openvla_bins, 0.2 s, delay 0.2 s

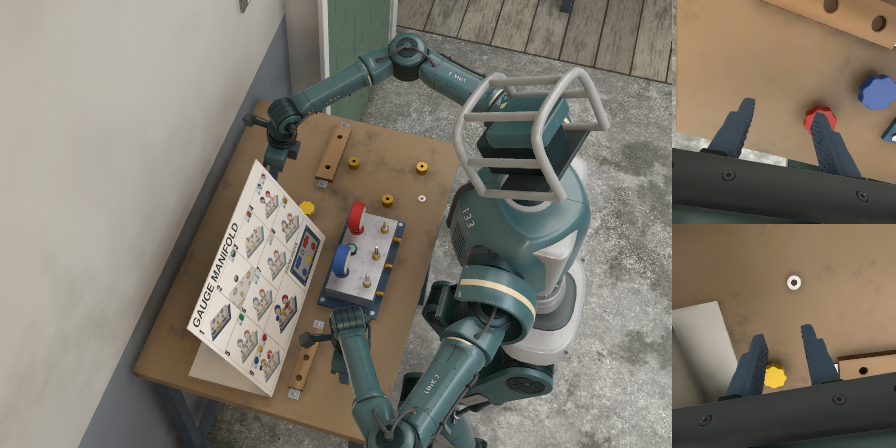R -143 -132 2075, -15 51 85, 24 -81 53, 34. L 25 301 1846, 1 53 85, 22 -83 52, 56. Base. Camera 1784, -1 -53 -85

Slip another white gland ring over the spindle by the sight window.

118 133 148 128 133 128 78 128 128 128 128 128 128 129 128 128 128
